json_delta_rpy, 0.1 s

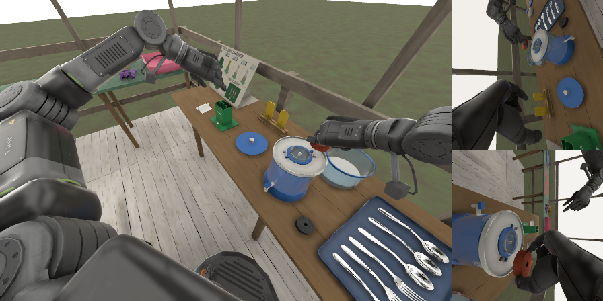R 502 -93 247, 65 3 -76, -5 100 0, 32, tips 15 15 124, 15 78 125, 6 46 62, -10 43 56, -22 42 51. L 549 287 332, 61 -3 -80, 4 100 0, 45, tips 15 -6 125, 15 -87 126, 6 -44 74, -10 -41 65, -22 -39 60. Base. Head 24 45. Camera 97 34 575, 60 29 -75, 40 -91 -2

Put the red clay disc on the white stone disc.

{"right": {"position": {"x": -4.3, "y": 14.3, "z": -1.3}, "rotation": {"roll": 0.1, "pitch": 0.0, "yaw": 2.5}, "grip": 0.18}, "left": {"position": {"x": -0.2, "y": 0.5, "z": 0.0}}}
